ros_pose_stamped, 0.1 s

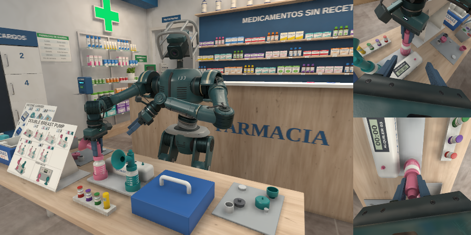R 551 -153 148, 1 -1 -100, 97 24 0, 27. L 430 -56 235, 48 -59 -65, -77 -63 0, 75. Base. Camera 1165 629 522, -84 -49 -23, -50 87 -2
right_pose: {position: {x: 0.5507, y: -0.1529, z: 0.1476}, orientation: {x: 0.616, y: 0.787, z: -0.001, w: 0.005}}
right_gripper: {position: 0.0272}
left_pose: {position: {x: 0.4298, y: -0.0561, z: 0.2348}, orientation: {x: 0.821, y: -0.390, z: 0.378, w: 0.178}}
left_gripper: {position: 0.0753}
base: {forward: 0.0000, left: 0.0000, turn_left: 0.000}

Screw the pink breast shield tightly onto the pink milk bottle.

right_pose: {position: {x: 0.5506, y: -0.1528, z: 0.1417}, orientation: {x: 0.783, y: 0.622, z: 0.002, w: 0.004}}
right_gripper: {position: 0.0010}
left_pose: {position: {x: 0.4071, y: -0.1050, z: 0.2218}, orientation: {x: 0.764, y: -0.447, z: 0.400, w: 0.237}}
base: {forward: -0.0001, left: 0.0001, turn_left: 0.000}
